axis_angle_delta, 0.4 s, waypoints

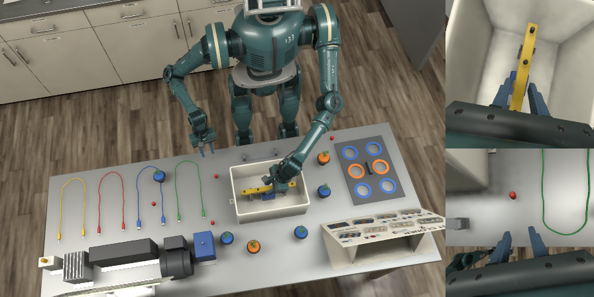R 327 -334 79, 33 6 -94, 18 -98 0, 34. L 554 -99 102, 0 -40 -92, -100 1 -1, 33. Base. Camera 1084 -251 1617, -44 -1 -90, 15 98 -8

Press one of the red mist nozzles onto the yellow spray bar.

right position: 3.2 0.7 -0.1
left position: -0.4 0.6 2.8; rotation: 0.03 0.11 0.99 2.2
